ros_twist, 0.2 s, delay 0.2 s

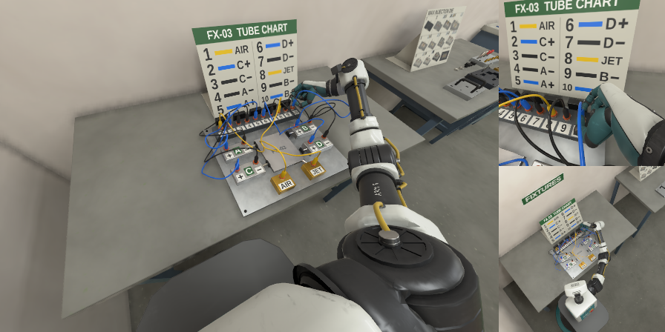R 581 -500 60, 8 63 -77, 100 -8 4, 2, tips 18 34 106, 18 57 108, 6 45 63, -10 43 56, -22 42 51. Base. Head -27 48. Camera 142 -41 487, 46 -30 -84, -45 -89 7

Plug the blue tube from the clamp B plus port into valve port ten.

twist: {linear: {x: -0.001, y: -0.002, z: -0.004}, angular: {x: 0.00, y: 0.00, z: 0.00}}
gripper: {position: 0.000}
thumb: {thumb_x: 0.005, thumb_y: 0.015, thumb_z: -0.008}
index: {index_x: 0.005, index_y: -0.013, index_z: -0.006}
middle: {middle_x: 0.000, middle_y: 0.000, middle_z: 0.000}
ring: {ring_x: 0.000, ring_y: 0.000, ring_z: 0.000}
little: {little_x: 0.000, little_y: 0.000, little_z: 0.000}
cmd_vel: {linear: {x: 0.000, y: 0.000}, angular: {z: 0.00}}
head: {pan: 0.00, tilt: 0.00}
